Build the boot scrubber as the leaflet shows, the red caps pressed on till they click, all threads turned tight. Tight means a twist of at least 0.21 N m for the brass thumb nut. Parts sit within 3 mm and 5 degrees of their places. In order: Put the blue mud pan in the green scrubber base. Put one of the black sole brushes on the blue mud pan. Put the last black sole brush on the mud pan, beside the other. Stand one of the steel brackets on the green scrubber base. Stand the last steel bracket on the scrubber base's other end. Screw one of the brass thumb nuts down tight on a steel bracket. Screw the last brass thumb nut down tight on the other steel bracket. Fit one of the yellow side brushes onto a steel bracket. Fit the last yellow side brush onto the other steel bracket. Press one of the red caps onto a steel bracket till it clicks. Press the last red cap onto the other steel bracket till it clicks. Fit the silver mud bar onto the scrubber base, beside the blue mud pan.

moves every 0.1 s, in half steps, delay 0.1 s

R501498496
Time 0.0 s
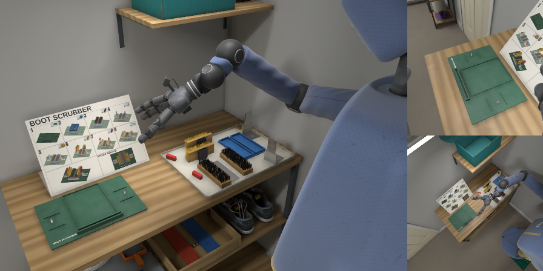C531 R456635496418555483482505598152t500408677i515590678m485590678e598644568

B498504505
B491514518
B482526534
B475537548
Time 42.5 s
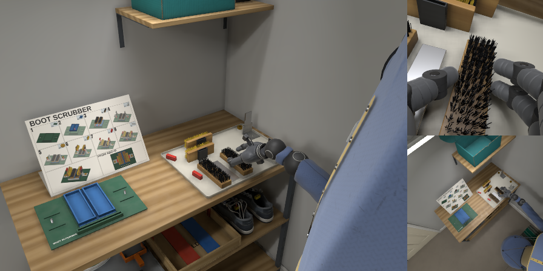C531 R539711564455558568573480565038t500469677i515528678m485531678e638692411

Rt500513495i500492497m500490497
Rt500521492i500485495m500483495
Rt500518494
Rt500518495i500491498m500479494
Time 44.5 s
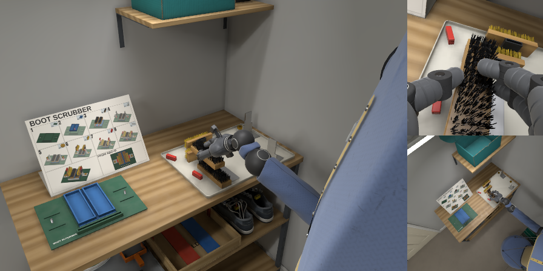C531 R502693546455558568573480565025t500475675i515512673m485533679e619694414

R404494450e439502506
R404496450e433500506
R406496450500500500500e431498501
R408498450e430496499
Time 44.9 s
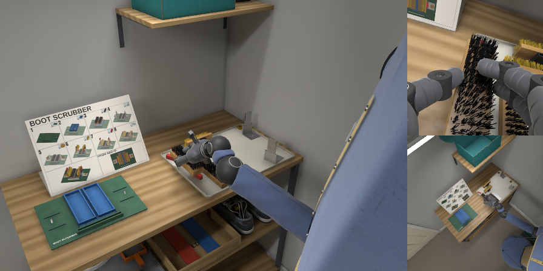C531 R482693536455557568573481565025t500475675i515512673m485533679e605694415

R406498450e426494497
R406498450e426492495
R406500450e425490490
R406500450e425488488
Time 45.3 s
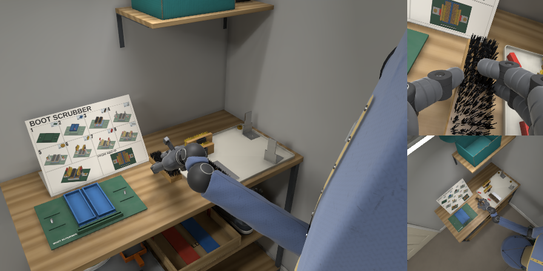C531 R461693526454557568573481565025t500475675i515512673m485533679e589692413

R406502450500498500500t500515495m500474492e427486489
R406502450e440486515
R408504450e447486534
R408504450e450484548
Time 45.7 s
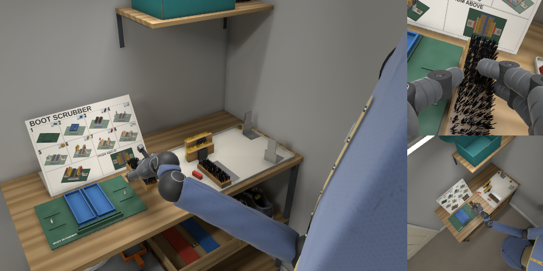C531 R440695515454557568573480566025t500475675i515512673m485533679e575689415

R408506450e446482544
R408506450e438478524
R408506450e438474530
R406504448e435472522
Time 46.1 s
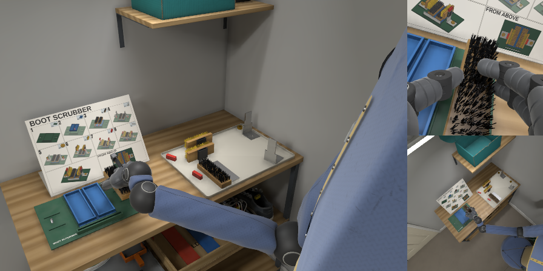C531 R420697505454557568573480566025t500474675i515512673m485533679e562685422

R411506453e433470508
R411506451e435468518
R421506456e439468519
R430508463e444470499
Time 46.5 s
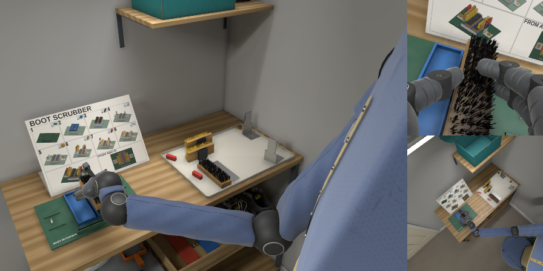C531 R401699496454557568573480565025t500474675i515512673m485533679e548678426

R445512469e458476497
R465518477e478484515
R481516488500498502500e491492523
R493508493
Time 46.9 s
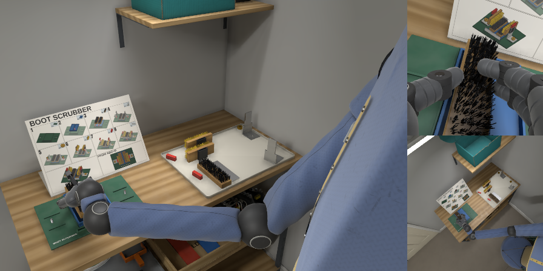C531 R392703491454557568573481566025t500474675i515512673m485533679e542674427

hold
hold
R502496498
hold
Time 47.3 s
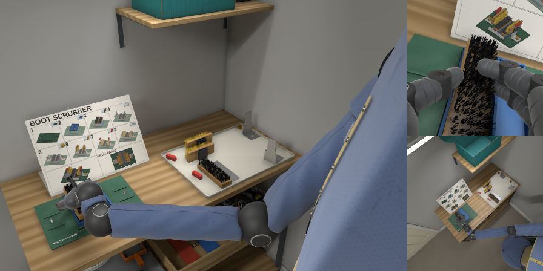C531 R392704491453557568573481566025t500474675i515512673m485533679e542674427

hold
R502496498
hold
R502498498
hold
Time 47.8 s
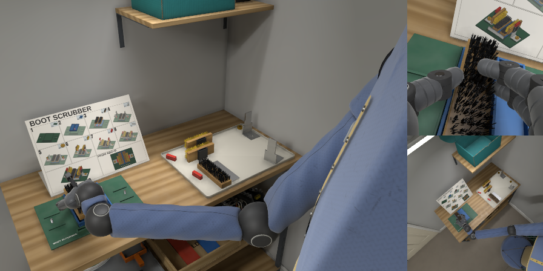C531 R392704491453557567572481566025t500474675i515512673m485533679e543675427

hold
R500496498500500498500
R498500498501502494500
R494502499501504490500
R494504497501504492500t500515496m500473491
